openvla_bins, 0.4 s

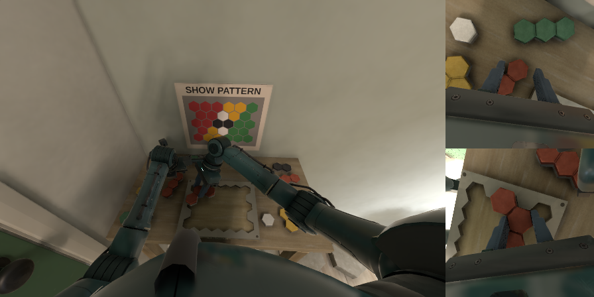R -92 158 625, -39 79 47, -45 -61 65, 39. L -199 98 694, -8 35 93, 98 -12 13, 51. Base. Head -11 44. Camera 606, 0 -72 -69

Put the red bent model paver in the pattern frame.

127 133 131 129 125 126 68 128 132 132 128 128 128 117 128 128 128 128 128
